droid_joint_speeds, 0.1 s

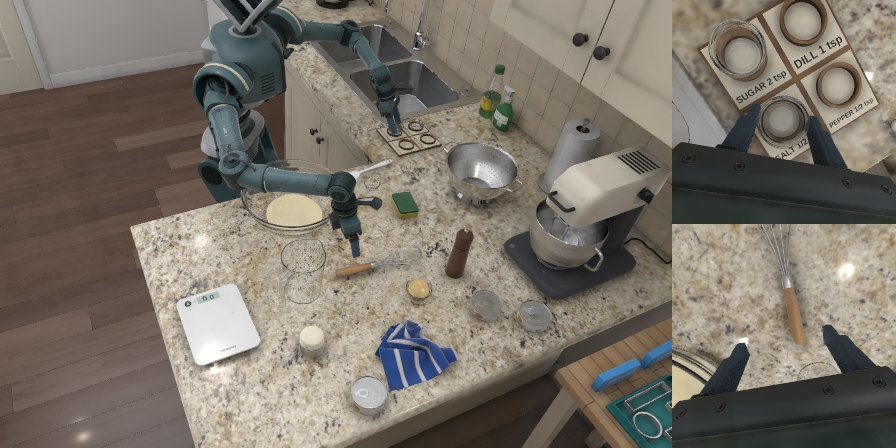R joints 71 58 -57 63 -101 92 -34, 551 -473 123, 15 10 -98, 59 -81 0, 90. L joints 67 52 -78 107 -124 75 56, 515 235 41, 39 0 -92, 1 -100 0, 56. Torso joints 460. Base. Camera 796 -1510 1240, -19 68 -70, 95 32 5

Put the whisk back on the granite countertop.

[0.01, -0.01, 0.00, -0.02, -0.01, 0.00, -0.01, 0.18, -0.02, 0.00, -0.01, -0.04, -0.01, -0.04, -0.02, 0.58, 0.000, 0.000, 0.000, 0.00]
